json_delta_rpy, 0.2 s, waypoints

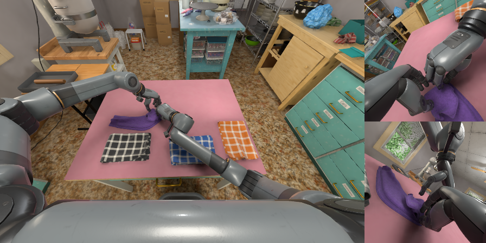R 564 126 142, 40 34 -85, 64 57 52, 6, tips 17 35 123, 25 58 125, 6 58 125, -14 59 121. L 598 168 170, -11 12 -99, -66 74 16, 33, tips 17 -22 124, 26 -72 125, 6 -72 124, -15 -72 121. Base. Head 0 54. Camera 122 0 696, 58 0 -81, 0 -100 0

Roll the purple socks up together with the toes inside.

{"right": {"position": {"x": -0.1, "y": 0.0, "z": -2.6}, "rotation": {"roll": -0.1, "pitch": 0.2, "yaw": 0.0}, "grip": 0.12, "thumb": {"thumb_x": 0.2, "thumb_y": -4.5, "thumb_z": 1.0}, "index": {"index_x": -0.3, "index_y": -0.4, "index_z": 0.4}, "middle": {"middle_x": 0.0, "middle_y": 0.2, "middle_z": 0.1}, "ring": {"ring_x": -0.4, "ring_y": 0.1, "ring_z": 0.0}}, "left": {"position": {"x": 0.9, "y": -1.1, "z": -4.4}, "rotation": {"roll": 1.3, "pitch": 1.3, "yaw": 0.0}, "grip": 0.33, "thumb": {"thumb_x": 0.0, "thumb_y": -1.0, "thumb_z": 0.0}, "index": {"index_x": -0.2, "index_y": -0.1, "index_z": -0.1}, "middle": {"middle_x": 0.0, "middle_y": -0.1, "middle_z": 0.0}, "ring": {"ring_x": 0.1, "ring_y": 0.3, "ring_z": 0.0}}, "base": {"forward": -0.1, "left": 0.0, "turn_left": 0.0}, "head": {"pan": 0.0, "tilt": -0.2}}
